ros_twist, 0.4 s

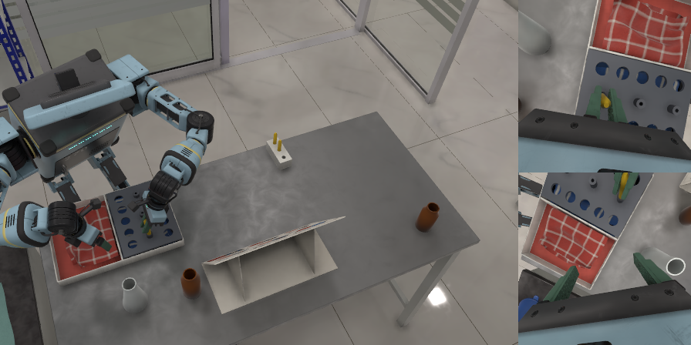R 521 -209 1044, -9 25 -96, 94 35 0, 100. L 532 -44 953, -14 -40 -91, -94 35 -1, 13. Base. Camera 1384 -398 2361, -43 44 -79, 68 73 4

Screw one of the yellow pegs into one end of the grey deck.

right_twist: {linear: {x: 0.000, y: 0.000, z: 0.000}, angular: {x: 0.00, y: 0.00, z: 0.00}}
right_gripper: {position: 0.100}
left_twist: {linear: {x: 0.002, y: 0.001, z: -0.013}, angular: {x: 0.00, y: 0.00, z: 0.00}}
left_gripper: {position: 0.000}
cmd_vel: {linear: {x: 0.000, y: 0.000}, angular: {z: 0.000}}
